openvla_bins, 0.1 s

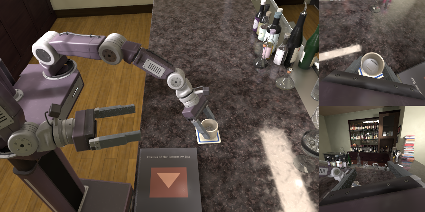R -67 40 651, 98 -15 14, 20 52 -83, 110. L 208 96 1033, 56 76 34, -53 64 -56, 66. Camera 861, -7 -69 -72

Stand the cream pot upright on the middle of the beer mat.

128 128 128 128 128 128 255 128 128 128 128 128 128 130
